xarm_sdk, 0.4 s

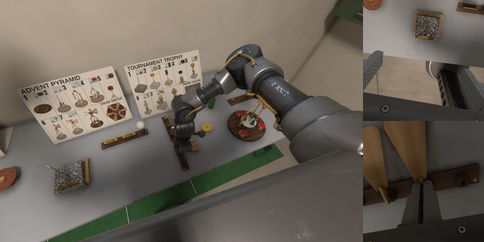R 423 -116 802, -1 4 -100, -100 -8 0, 3. L 471 423 1249, 0 0 -100, 0 -100 0, 110. Base. Head -17 54. Camera 120 -21 1492, 56 -17 -81, -30 -96 0
right.set_servo_cartesian([423.3, -116.2, 801.6, 179.8, 2.2, -85.2])
right.set_gripper_position(22)
left.set_servo_cartesian([470.8, 422.7, 1249.1, 180.0, 0.0, 0.0])
left.set_gripper_position(850)
base.move(0.0, 0.0, 0.0)
head.move(-17.2, 54.5)

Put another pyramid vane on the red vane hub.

right.set_servo_cartesian([423.2, -117.0, 819.5, 179.8, 2.2, -85.7])
right.set_gripper_position(0)
left.set_servo_cartesian([470.8, 422.7, 1249.2, 180.0, 0.0, 0.0])
